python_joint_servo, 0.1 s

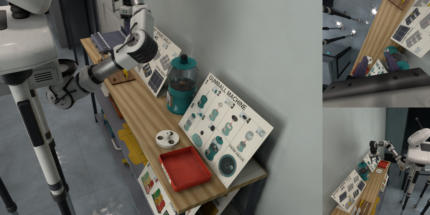R joints 35 120 -60 100 -52 110 -51, 589 173 427, 0 -1 -100, 75 66 -1, 50. Torso joints 680. Camera 197 -964 909, 34 72 -60, 91 -42 0
arm.servo_j([0.611, 2.102, -1.046, 1.743, -0.913, 1.922, -0.895])
arm.gripper.move(0.050)
torso.move(0.680)

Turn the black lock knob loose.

arm.servo_j([0.624, 2.104, -1.116, 1.680, -0.957, 1.904, -0.831])
